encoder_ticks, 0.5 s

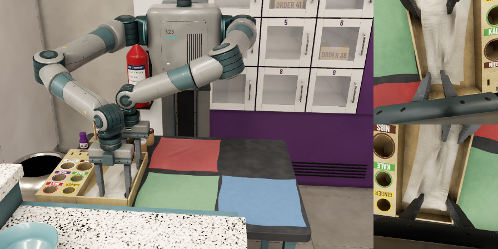R joints 84 32 -100 83 86 -76 -124, 681 -209 21, 0 0 -100, 8 100 0, 73. L joints 89 -9 -110 84 -88 70 88, 510 -177 23, 0 0 -100, -8 -100 0, 29. Torso joints 717. Base. Camera 1724 40 731, -91 -2 -41, -2 100 -1
2999,2415,914,2989,3023,1179,635,73,3065,1947,798,3003,1041,2845,3052,29,717,0,0,2048

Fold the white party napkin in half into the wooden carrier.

3001,2422,919,2993,3029,1176,630,68,3065,1947,799,3004,1041,2846,3053,29,716,0,0,2048
